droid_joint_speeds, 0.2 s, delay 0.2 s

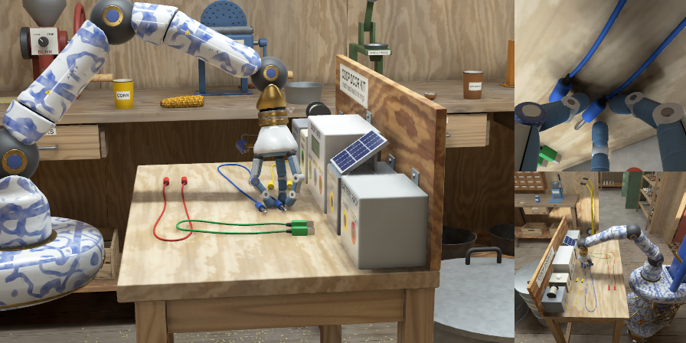R joints -17 35 -25 85 0 60 -15, 587 -56 16, 4 -24 -97, 98 20 -1, 26, tips 0 -22 147, 16 10 144, -19 11 147. Torso joints 405. Base. Camera 304 -1695 474, 14 96 -23, 99 -15 -1

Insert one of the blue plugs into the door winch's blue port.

[0.00, 0.00, 0.00, 0.00, 0.00, 0.00, 0.00, 1.00, 0.000, 0.067, -0.041, -0.081, -0.049, -0.058, 0.081, -0.049, -0.060, 0.000, 0.000, 0.000, 0.00]
